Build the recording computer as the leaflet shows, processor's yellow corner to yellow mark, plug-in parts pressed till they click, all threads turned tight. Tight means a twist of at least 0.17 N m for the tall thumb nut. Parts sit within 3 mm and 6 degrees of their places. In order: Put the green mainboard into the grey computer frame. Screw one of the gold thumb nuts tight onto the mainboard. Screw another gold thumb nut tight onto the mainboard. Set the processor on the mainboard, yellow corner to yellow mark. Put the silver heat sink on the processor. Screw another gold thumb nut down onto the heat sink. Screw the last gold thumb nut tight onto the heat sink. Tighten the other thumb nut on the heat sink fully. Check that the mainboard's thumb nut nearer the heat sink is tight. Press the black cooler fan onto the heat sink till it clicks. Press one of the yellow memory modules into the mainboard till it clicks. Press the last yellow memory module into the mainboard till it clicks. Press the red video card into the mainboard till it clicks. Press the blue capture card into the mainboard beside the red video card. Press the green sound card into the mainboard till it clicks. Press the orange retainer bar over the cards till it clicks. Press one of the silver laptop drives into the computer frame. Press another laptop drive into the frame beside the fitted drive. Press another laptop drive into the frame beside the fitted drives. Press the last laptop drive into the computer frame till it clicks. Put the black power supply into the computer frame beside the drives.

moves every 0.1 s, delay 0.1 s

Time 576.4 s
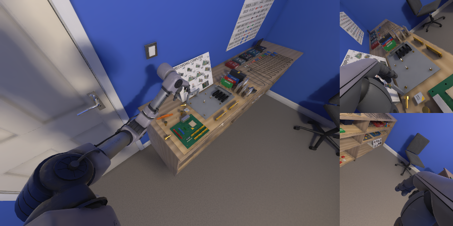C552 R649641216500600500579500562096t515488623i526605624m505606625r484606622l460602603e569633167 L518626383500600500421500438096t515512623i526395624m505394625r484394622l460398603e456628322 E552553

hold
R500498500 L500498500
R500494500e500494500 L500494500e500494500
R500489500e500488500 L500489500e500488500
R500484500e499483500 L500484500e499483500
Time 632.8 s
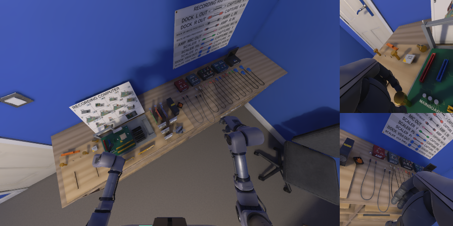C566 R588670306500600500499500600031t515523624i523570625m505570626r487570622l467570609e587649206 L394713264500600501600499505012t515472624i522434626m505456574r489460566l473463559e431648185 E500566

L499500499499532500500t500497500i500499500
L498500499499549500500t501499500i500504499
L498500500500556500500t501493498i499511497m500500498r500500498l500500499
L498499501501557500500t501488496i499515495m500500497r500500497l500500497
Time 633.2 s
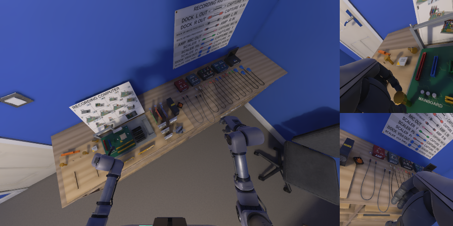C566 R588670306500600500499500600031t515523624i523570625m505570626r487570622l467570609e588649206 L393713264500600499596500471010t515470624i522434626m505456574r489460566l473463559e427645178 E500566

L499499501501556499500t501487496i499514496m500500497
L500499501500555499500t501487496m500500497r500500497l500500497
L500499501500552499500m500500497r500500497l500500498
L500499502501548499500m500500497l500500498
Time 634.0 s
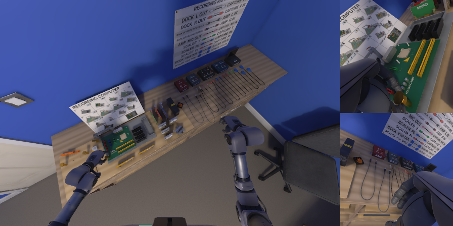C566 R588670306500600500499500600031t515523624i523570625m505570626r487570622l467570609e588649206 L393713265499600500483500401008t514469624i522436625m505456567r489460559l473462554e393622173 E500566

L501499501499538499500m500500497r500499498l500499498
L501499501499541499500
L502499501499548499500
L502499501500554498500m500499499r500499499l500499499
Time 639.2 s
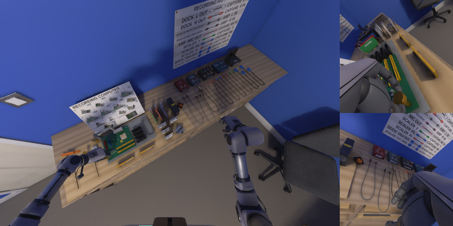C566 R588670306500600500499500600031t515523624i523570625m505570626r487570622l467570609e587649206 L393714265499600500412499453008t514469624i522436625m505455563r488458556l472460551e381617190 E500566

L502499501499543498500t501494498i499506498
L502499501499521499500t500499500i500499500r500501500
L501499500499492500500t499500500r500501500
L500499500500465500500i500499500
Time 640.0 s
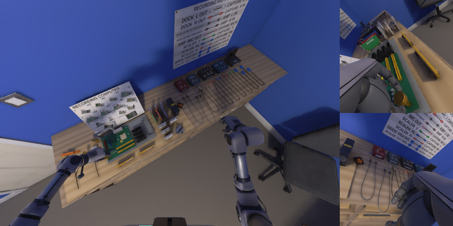C566 R588670306500600500499500600031t515523624i523570625m505570626r487570622l467570609e588649206 L393713265500600498425499433012t514472624i522433625m505455563r488458556l472460551e381617190 E500566

L501500499502459501500t500502500m500500501r500500501
L501499499502461501500t500502501m500501505r500501505l500501504
L501499500502462500500t501502501m500500506r500501505
L501500500501462501500m500500506r500501505l500501505
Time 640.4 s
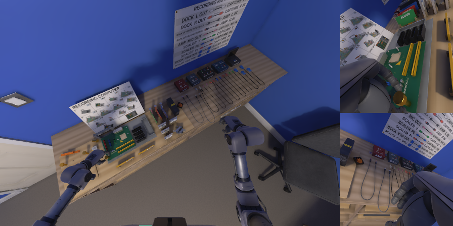C566 R588670306500600500499500600031t515523624i523570625m505570626r487570622l467570609e588649206 L393713265500600499475499403015t514474624i522432625m505456566r488459559l473461553e388619176 E500566

L501500499501460501500m500500506r500501505l500501505
L501501499501455501500m500501505r500501505
L500501499501452501500l500501503
L501500500500448501500m500500502
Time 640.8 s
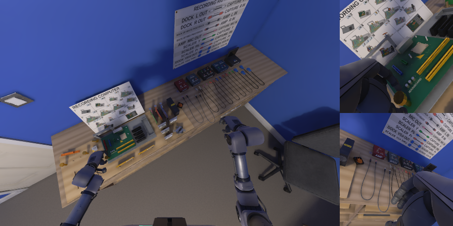C566 R588670306500600500499500600031t515523624i523570625m505570626r487570622l467570609e588649206 L393713264501600499533499406016t515475624i522432625m505457573r489460565l473462558e403628169 E500566

L501499500500444502500
L502499500500444502500
L502500500500444501500t500497500i500502500
L502500500500444501500t500495500i500504500
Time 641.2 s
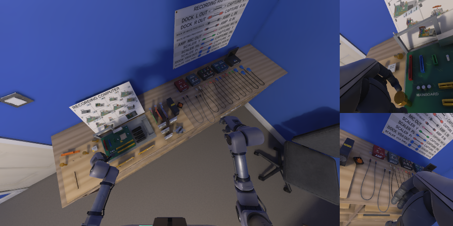C566 R588670306500600500499500600031t515523624i523570625m505570626r487570622l467570609e587649206 L393713264501600500591499458016t515475624i522432625m505457574r489460566l473463559e422641173 E500566

L502500501499452501500
L502500501499473501500t500496500i500504500
L500500500499500501500t500496500i500499500
L499500499499528500500t500499500
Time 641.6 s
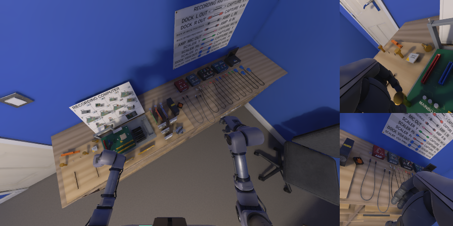C566 R588670306500600500499500600031t515523624i523570625m505570626r487570622l467570609e587649206 L394713264500600501600500509010t515471624i522434626m505456574r489460566l473463559e431649186 E500566

L498500499499547500500t500496499i499506499m500500499
L498500499500554500500t501491497i499512497m500500497r500500497l500500498
L498500501500556500500t501486495i499515495
L499500501501556500500m500500497r500500497l500500497
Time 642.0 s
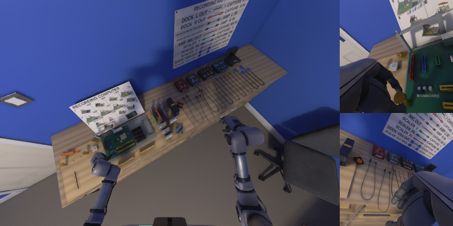C566 R588670306500600500499500600031t515523624i523570625m505570626r487570622l467570609e588649206 L393713264500600499584499446008t515469624i522435626m505456572r489460564l473463558e424642175 E500566

L499499501501555499500t502486496i499514496m500500497r500500497
L499499501500551499500m500500497l500500498
L500499501500547499500m500500497r500500497l500500498
L500499501501544499500m500500497r500499497l500500498
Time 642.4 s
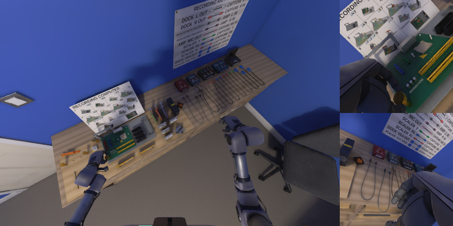C566 R588670306500600500499500600031t515523624i523570625m505570626r487570622l467570609e588649206 L393714265499600499532499405008t514469624i522436625m505456569r489460561l473463556e405630169 E500566

L500500501500540499500
L500500501500538499500m500500497r500499498l500499498
L500500501499538499500
L500500501499538499500m500499497r500499498l500499498
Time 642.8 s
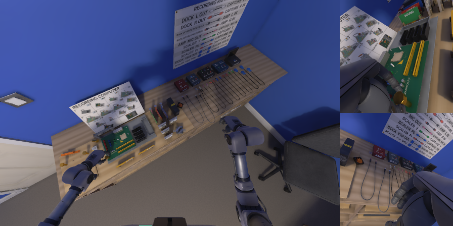C566 R588670306500600500499500600031t515523624i523570625m505570626r487570622l467570609e588649206 L393714265499600500467500406008t514469624i522436626m505456565r488459558l473462553e390620175 E500566

L501500501499540499500
L502499501499546499500
L502499501499552499500r500499499l500499499
L502499501499556498500
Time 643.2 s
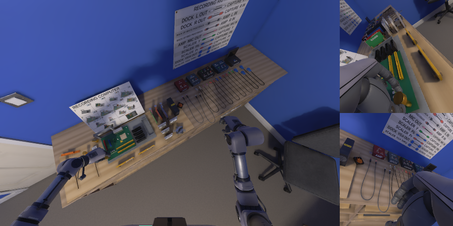C566 R588670306500600500499500600031t515523624i523570625m505570626r487570622l467570609e587649206 L393713265498600500418499442008t514469624i522436626m505455563r488458556l473461552e381616187 E500566

L503499501499553498500t502489497i499510497
L502499501499535499500t501496499i500503499
L501499500499514500500t500499500i500499500r500501501l500501501
Lt499500500
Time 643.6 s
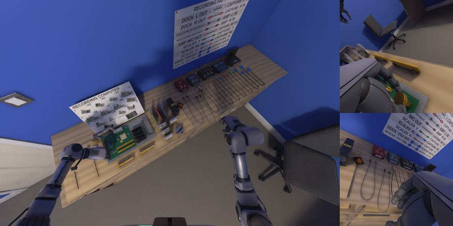C566 R588670306500600500499500600031t515523624i523570625m505570626r487570622l467570609e587649206 L394713266500600500400500497010t514471624i522436626m505455563r488457555l472461551e387627200 E500566

L501500500i500499500
Lt500500499i500499500
Lt500502499i500497500
Lt500503499i500497500
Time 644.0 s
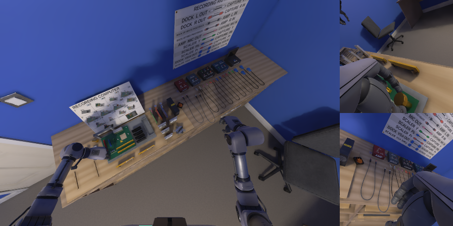C566 R588670306500600500499500600031t515523624i523570625m505570626r487570622l467570609e588649206 L394713266500600500400500500013t514473624i522434626m505455563r488458556l473461552e387627201 E500566

hold
L500500500500496500500m500500501r500500501
L499500500500478500500t501501501m500501505r500501505l500501504
L498500500500457500500m500502507r500502506l500501505
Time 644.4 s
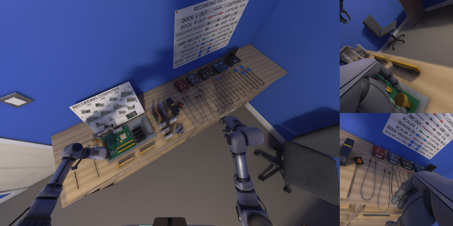C566 R588670306500600500499500600031t515523624i523570625m505570626r487570622l467570609e588649206 L394713266500600500400500494017t514475624i522432626m505455563r488458557l473462552e387627200 E500566

L497500499500446500500m500501507r500502506l500501505
L498501498501444500500m500500506r500501505l500500504
L499500498501450500500
L500499499501458500500
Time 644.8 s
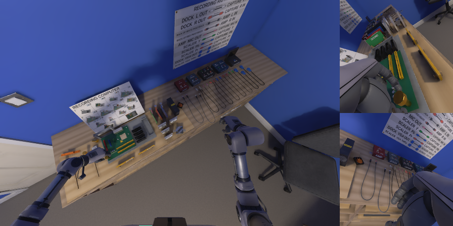C566 R588670306500600500499500600031t515523624i523570625m505570626r487570622l467570609e588649206 L393714265500600498431498428016t515476624i522432626m505457572r489460565l473463559e381617188 E500566

L501499501502461500500m500500501
L502500500502462500500r500500501
L502500499501463501500
L500500499501461501500
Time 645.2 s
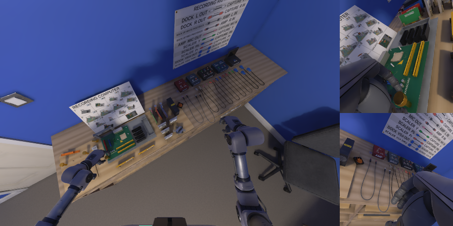C566 R588670306500600500499500600031t515523624i523570625m505570626r487570622l467570609e588649206 L393713265501600499479499402016t515476625i522432626m505457574r489460566l473462559e389619176 E500566

L501500499501458501500
L501500499501454501500
L501500500501451501500
L501500500500446501500
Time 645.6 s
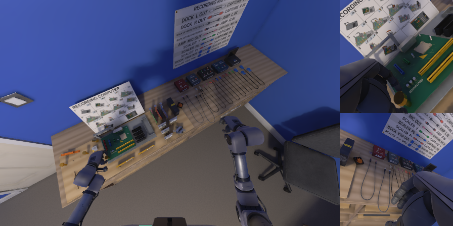C566 R588670306500600500499500600031t515523624i523570625m505570626r487570622l467570609e588649206 L393713264501600499540499408016t515476625i522432626m505457574r489460566l473462559e404629169 E500566

L501500500500444502500
L502500500500444502500t501499500i500501500
L502500500500444501500t501495500i500505500
L502500500499444501500t500494500
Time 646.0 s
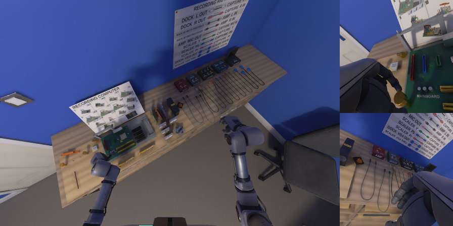C566 R588670306500600500499500600031t515523624i523570625m505570626r487570622l467570609e587649206 L393713264501600500590499456016t515476625i522432626m505457574r489460566l473462559e423642174 E500566

L502499501499460501500t500495500i500506500
Lt500495500i500501500
L499500499499512500500t500496499i499506498r500500499
L499500499499537500500t501492497i499512496m500500498r500500497l500500498
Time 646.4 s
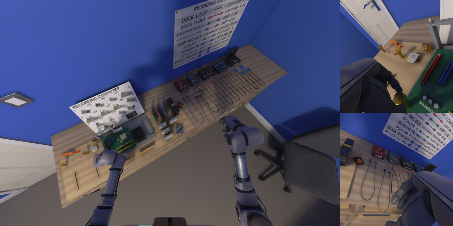C566 R588670306500600500499500600031t515523624i523570625m505570626r487570622l467570609e587649206 L394713264500600501600499508009t515470625i522434626m505457574r489460566l473462559e431649187 E500566

L498500499499552500500t502487495i499516494m500500497
L498500500500556500500t501487496i499515495m500500497r500500497l500500497
L499500500501557500500t501487496m500500497r500500497
L499499500501556499500t501486496m500500497r500500497l500500498
